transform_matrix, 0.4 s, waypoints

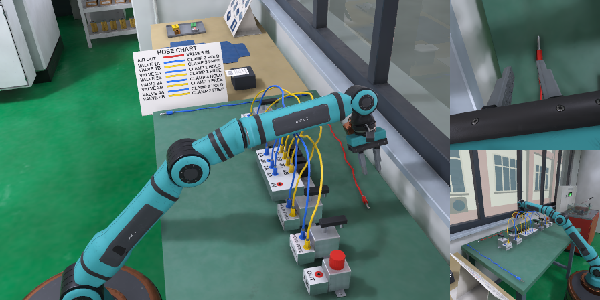R 926 454 126, 26 -20 -94, -85 -50 -13, 35. Base. Camera 939 -778 1001, -31 77 -55, 94 34 -7
matrix: 0.451 -0.854 0.261 0.926 -0.840 -0.505 -0.199 0.454 0.302 -0.129 -0.945 0.126; gripper: 0.035
base: 0.000 0.000 0.000

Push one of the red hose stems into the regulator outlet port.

matrix: 0.628 -0.709 0.322 0.930 -0.630 -0.705 -0.325 0.452 0.457 0.001 -0.889 0.062
